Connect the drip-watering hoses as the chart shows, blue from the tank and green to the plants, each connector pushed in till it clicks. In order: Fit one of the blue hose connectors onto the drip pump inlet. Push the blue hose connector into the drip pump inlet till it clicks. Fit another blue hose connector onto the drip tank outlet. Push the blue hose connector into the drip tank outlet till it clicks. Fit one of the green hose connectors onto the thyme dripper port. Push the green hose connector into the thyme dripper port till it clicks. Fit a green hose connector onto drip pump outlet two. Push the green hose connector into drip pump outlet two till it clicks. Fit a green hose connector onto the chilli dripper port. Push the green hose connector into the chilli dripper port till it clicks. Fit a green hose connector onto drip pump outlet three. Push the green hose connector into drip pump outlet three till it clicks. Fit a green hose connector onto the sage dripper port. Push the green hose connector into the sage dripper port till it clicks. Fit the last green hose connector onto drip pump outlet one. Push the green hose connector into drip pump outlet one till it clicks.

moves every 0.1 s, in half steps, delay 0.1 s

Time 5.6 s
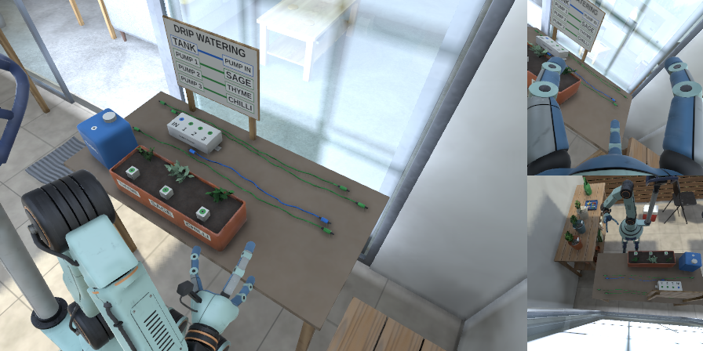C551 R484670335526507596596499474142t500418647i571541647m429541647e427609325

hold
B505499500
B518497500
B533494500
B541492500
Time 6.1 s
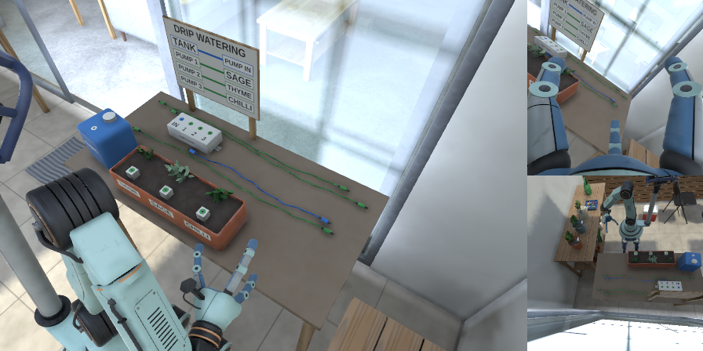C551 R486670337526507596596499474142t500418647i571541647m429541647e429609328

B538492500
B527495500
B511498500
hold
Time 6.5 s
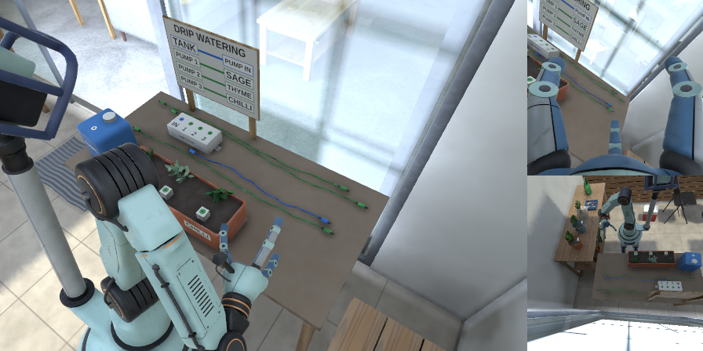C551 R498670350526507596596499474142t500418647i571541647m429541647e441609340

hold
hold
hold
hold
